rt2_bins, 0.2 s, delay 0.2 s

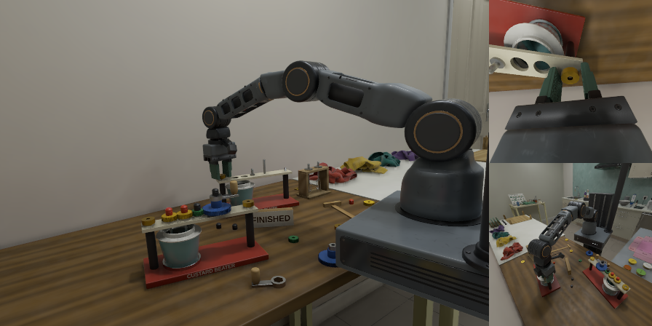R 680 50 135, 0 0 -100, 11 99 0, 35. Base. Camera -107 691 365, 71 -68 -19, -70 -71 -6

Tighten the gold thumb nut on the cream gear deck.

0 128 128 128 128 128 128 207 128 128 128
